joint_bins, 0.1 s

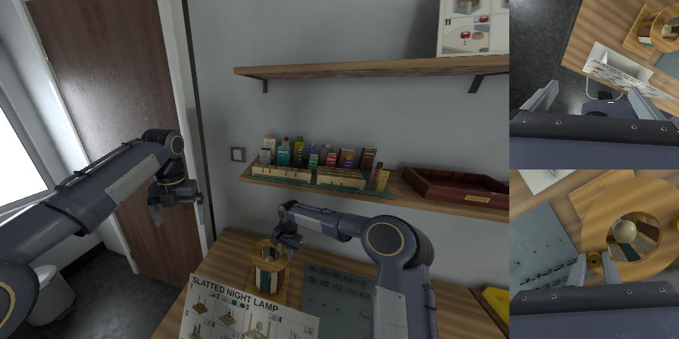R joints 2 44 19 79 -36 69 -111, 550 -157 982, 0 -1 -100, 65 76 -1, 24. L joints -20 19 1 63 -20 104 17, 457 186 1260, 0 0 -100, 0 -100 0, 110. Torso joints 544. Base. Camera 65 -5 1592, 91 -5 -41, -5 -100 0

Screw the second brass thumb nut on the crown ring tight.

126 128 124 127 132 127 146 34 128 128 128 128 128 128 128 255 128 128 128 128
